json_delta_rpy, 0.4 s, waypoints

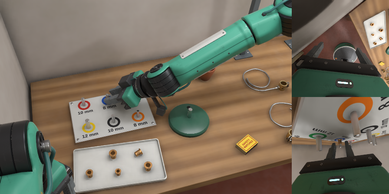R 830 -203 35, 78 12 -61, -17 99 -2, 30. L 652 237 243, 0 0 -100, 0 -100 0, 110. Camera 408 340 783, 32 -59 -74, -87 -49 0

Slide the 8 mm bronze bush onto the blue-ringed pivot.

{"right": {"position": {"x": -11.2, "y": -0.6, "z": 75.0}, "rotation": {"roll": 0.6, "pitch": 0.9, "yaw": -0.2}, "grip": 0.43}, "left": {"position": {"x": -0.3, "y": 0.4, "z": 0.1}, "rotation": {"roll": 0.0, "pitch": -0.1, "yaw": 0.0}}}
